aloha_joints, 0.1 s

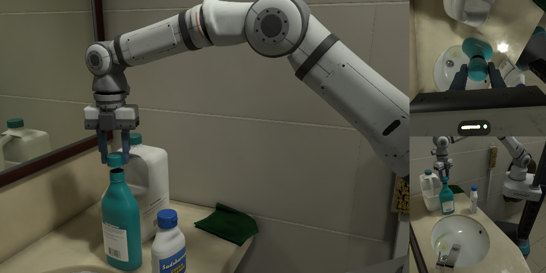R joints -44 44 62 0 74 -113, 548 463 281, 1 0 -100, -40 -92 0, 38. Torso joints 587. Camera -281 557 572, 90 -34 -29, -36 -93 -1
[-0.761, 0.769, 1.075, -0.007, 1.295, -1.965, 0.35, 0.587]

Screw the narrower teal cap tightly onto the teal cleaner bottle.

[-0.756, 0.783, 1.103, -0.004, 1.247, -1.971, 0.27, 0.587]
